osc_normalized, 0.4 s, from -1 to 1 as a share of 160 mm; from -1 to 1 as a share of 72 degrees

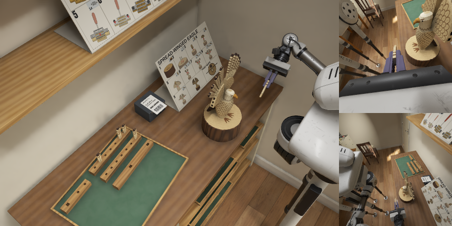R 472 -260 1123, -4 86 -52, 100 4 -1, 6. Base. Camera 176 822 2209, 39 -50 -78, -79 -61 -1

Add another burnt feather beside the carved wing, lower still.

[0.049, -0.022, 0.006, 0.000, 0.000, 0.000, 1.00, 0.000, 0.000, 0.000]
